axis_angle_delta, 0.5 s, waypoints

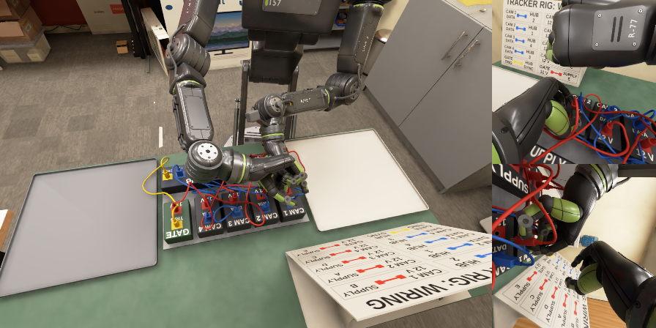R 617 23 169, 49 73 -48, -77 62 15, 13, tips 15 27 124, 15 67 125, 6 43 74, -10 41 66, -22 39 59. L 572 -41 83, 55 -36 -75, -61 -79 -7, 2, tips 17 -34 107, 18 -57 108, 6 -46 63, -10 -43 56, -22 -42 51. Base. Camera 856 -102 625, -57 1 -82, -6 100 5

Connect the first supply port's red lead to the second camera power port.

right position: -0.7 -0.7 0.0; rotation: 0.36 0.51 0.78 0.1; gripper: 1.3; thumb: 0.0 0.0 0.0; index: 0.0 0.0 0.0; middle: 0.0 0.0 0.0; ring: 0.0 0.0 0.0; little: 0.0 0.0 0.0
left position: 0.0 -0.6 -0.3; rotation: -0.96 -0.18 0.21 0.2; gripper: 0.0; thumb: 0.1 -0.9 -0.4; index: 0.2 0.8 -0.5; middle: 0.0 0.0 -0.1; ring: 0.0 0.0 0.0; little: 0.0 0.0 0.0
base: 0.0 0.0 0.0
